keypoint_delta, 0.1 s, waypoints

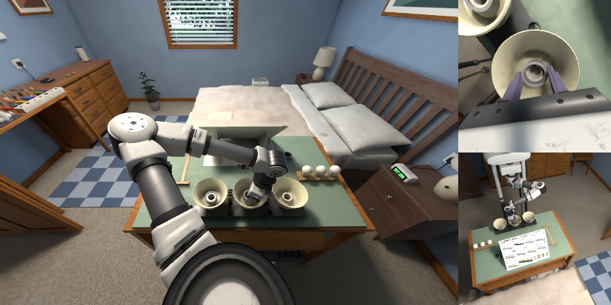R 84 553 313, -21 97 10, 37 -1 93, 48. Base. Head 0 45. Camera 658, 0 71 71, 100 0 0

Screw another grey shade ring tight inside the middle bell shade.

R500503500504500509497500491 B500500500 E499499
